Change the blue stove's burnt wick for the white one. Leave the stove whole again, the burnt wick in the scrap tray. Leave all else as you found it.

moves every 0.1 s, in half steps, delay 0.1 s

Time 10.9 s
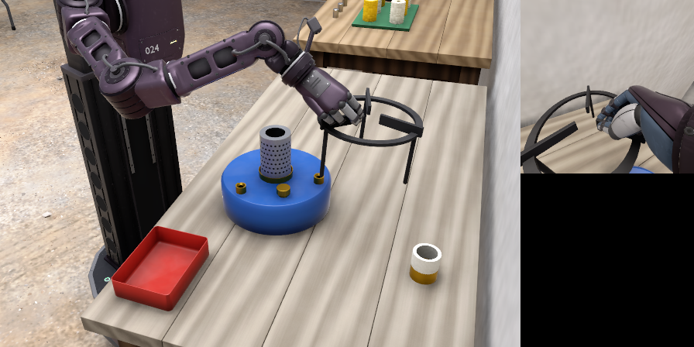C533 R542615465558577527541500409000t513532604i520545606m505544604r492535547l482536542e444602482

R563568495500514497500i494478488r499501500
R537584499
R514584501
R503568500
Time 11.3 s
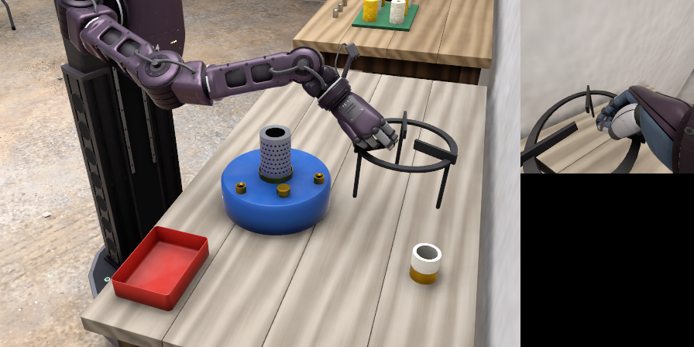C533 R554631464561576522534501406000t513532604i520545606m505544604r491536547l482536542e452607491

R499548501
R497528503
R498510504
hold
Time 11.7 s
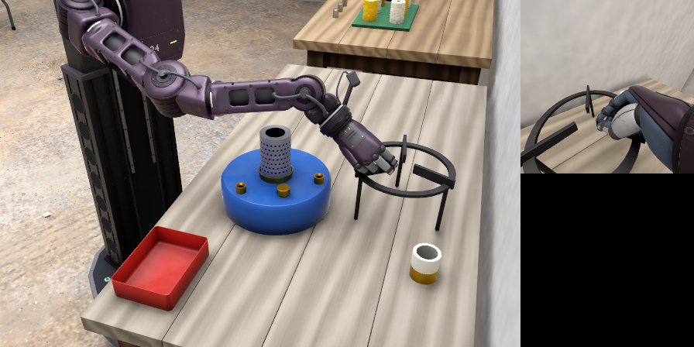C533 R554639464561576522534500406000t513532604i520544606m505544604r491536547l482536542e452610492

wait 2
Rt504526487i496485493m499489494
R500496503t501507498i499496499m500497499
Rt500499500i500502500m500501500
R500490503t500497500i500503500m500503500e500492497
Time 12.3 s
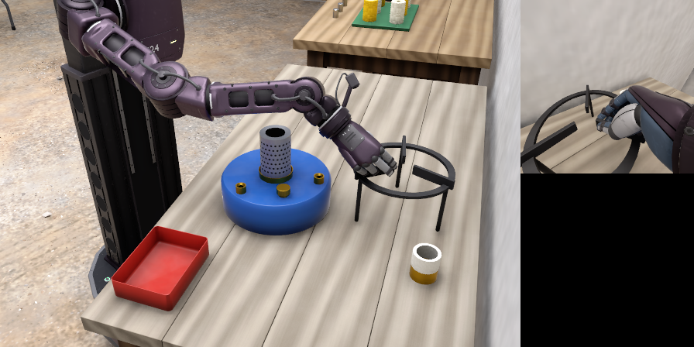C533 R554639464561576522534500406002t513530605i520546606m505545605r491536547l482536542e452610492

R500476503t500494499i501508499m500506499r500500501l500500501e499482493
R494460502t500482499i500520499m500520499r500500503l500499503
R474454507500500497500t500472500i500524500m500527501r500499503l501498505
R447456512503498495500t500470500i499529500m500530501r500498505l500499503
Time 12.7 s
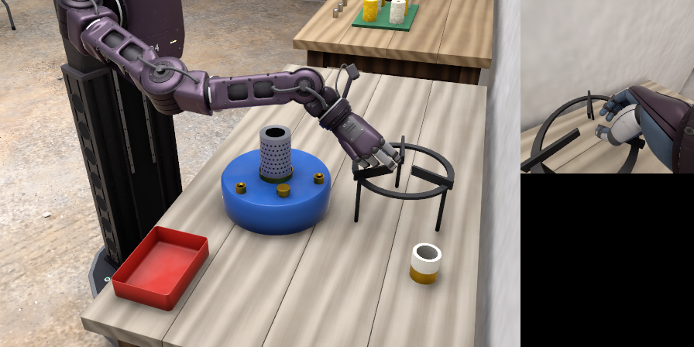C533 R552632464562575522534500406037t513514604i520564606m505564605r491535549l482535545e450608489

R417462518503496492500t500480500i499519500m500521500r500500503l500498504
R395462524503494489500i500512499r500500503
R388466527503494489500r500500502
R388468527506494489500l501500501e389518457
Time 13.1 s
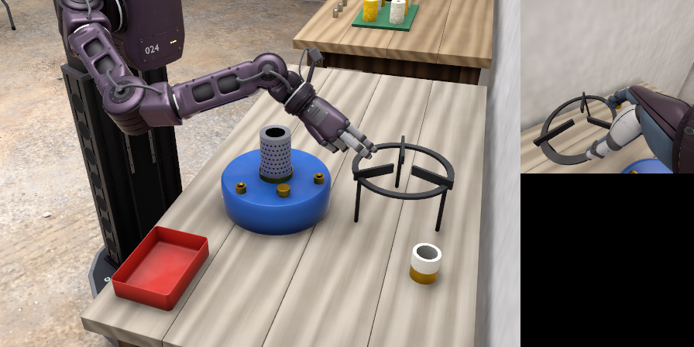C533 R533625468566570525536499407077t512494604i520584605m505584605r491534553l482533549e430614477

R385478527506494489500r500500502l501500501e382514463
R385488527506492489500e380514473
R388500527506492489500r500500501e379516484
R397508525506494489500e384512493
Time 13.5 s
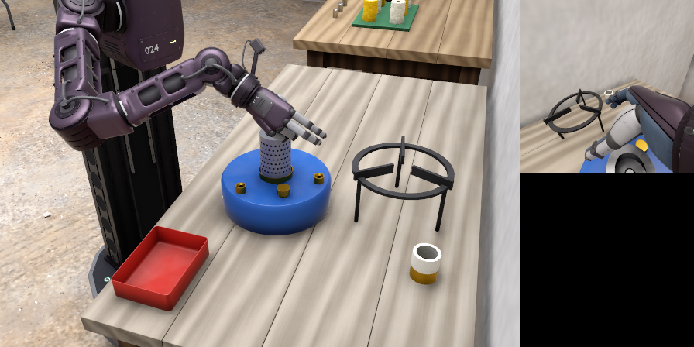C533 R508622474571563531540500408078t512494604i520584605m505585605r491534555l482533550e407617472

R419512521503496492500
R447512515503496495500
R474508510
hold
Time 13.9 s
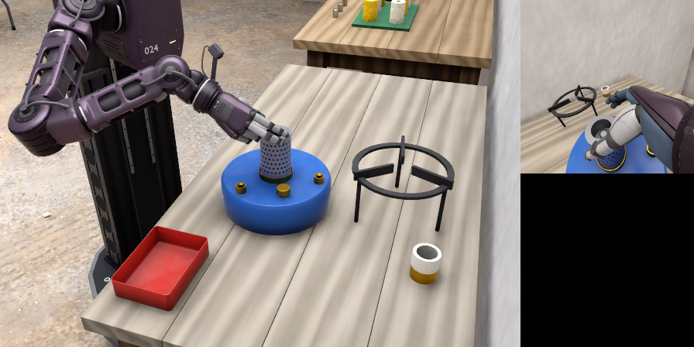C533 R499624476573560534542500409078t512494604i520584605m505585605r491534555l482533550e393618472

R499500501
hold
hold
hold
R505514503
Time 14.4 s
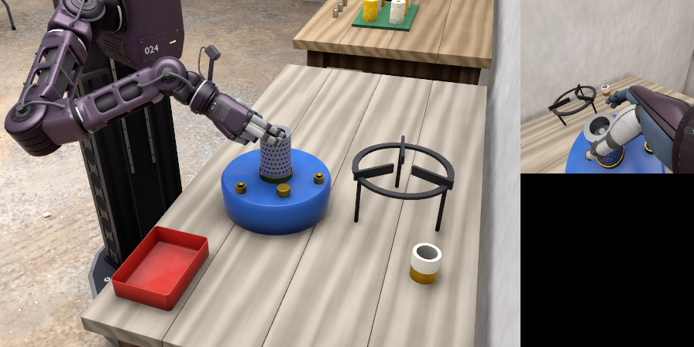C533 R498624476573560534542500409078t512494604i520584605m505585605r491534555l482533550e393618472

R511528506
R512534508
R512532508
R508520506
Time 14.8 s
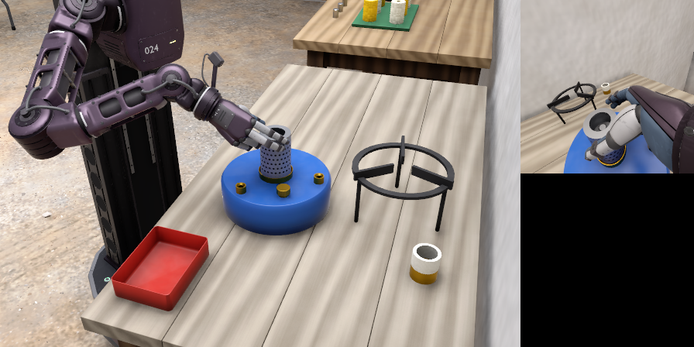C533 R500630477573560534542500409078t512494604i520584605m505585605r491534555l482533550e394622474

hold
hold
hold
R500502503t500513500i500488500m500487500
R500504503
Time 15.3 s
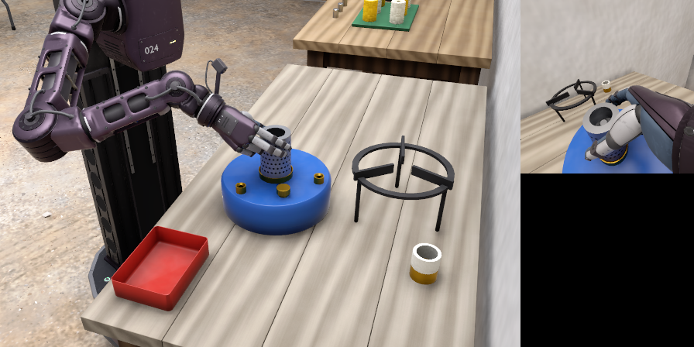C533 R501631477573560534542500409077t513494604i520584605m505584605r491534555l482533550e394622474

Rt500511500i500489500m500488500
Rt500511500i500489500m500492500
Rt500505500i500498500m500498500
Rt501514499i499496500m500495499r500500498l500500498
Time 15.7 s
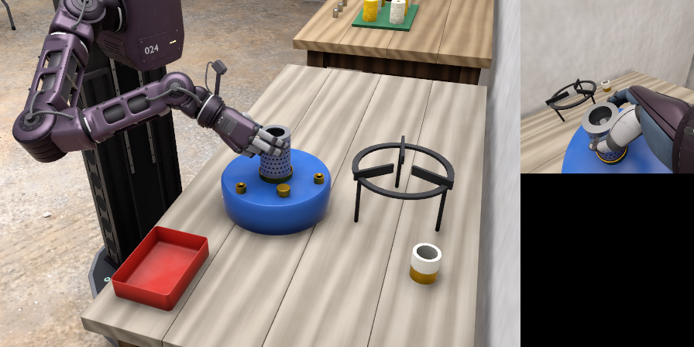C533 R501631477573560534542500409055t513505605i521572605m505573605r491534555l482533550e394623474

Rt501522498i499492500m500491499
Rt501522498i499490500r500500498l501500498
R500486500t501523497i499488499m500488498r500500498l501501498
R500470500r500500498
R500450503r500500498l500500498
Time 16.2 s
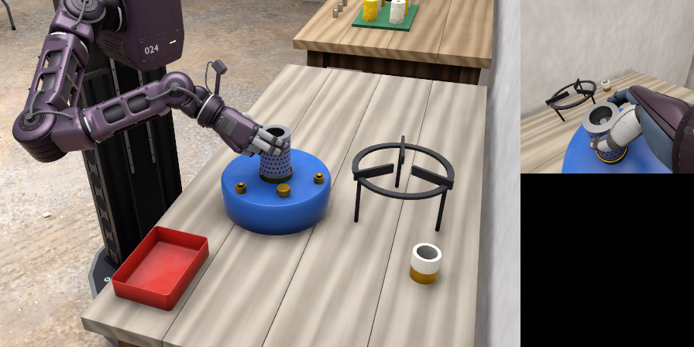C533 R501629477573560534542500409053t512506605i520572605m506573605r492534552l483533547e394622473

R501438504r500500498l500500498
R501428504
R500426503r500500498l500500498e511460485
R500440503
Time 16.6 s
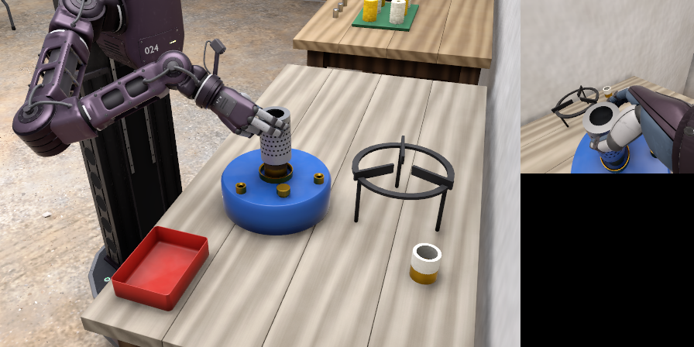C533 R501617477573560534542500409053t512506605i520572605m506573605r492534550l482533545e397615471

R499458501
R500478503t503523497r500501498l500501499
R500490503
hold
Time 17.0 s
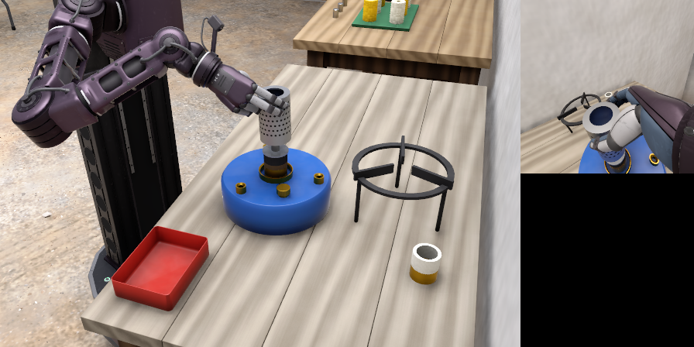C533 R501610477573560534542500409053t512506605i520572605m506573605r492535548l482534544e398612470

hold
hold
R511490488500502500500
R523480472499504501500
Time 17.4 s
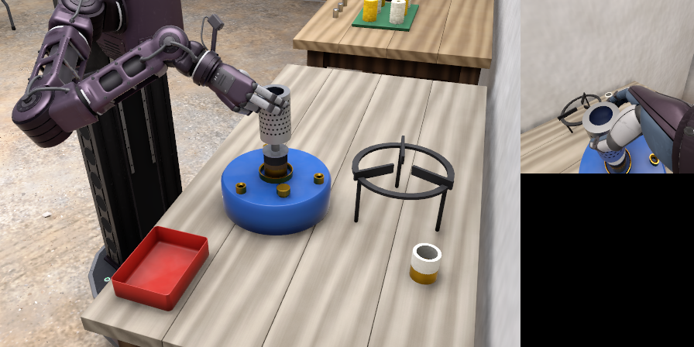C533 R501610476573560534542500409053t513506605i520572605m506573605r492535547l482534543e399612470

R537478448499508501500
R549488432499510501500
R555512424499512501500
R557540423499512501500e546506507
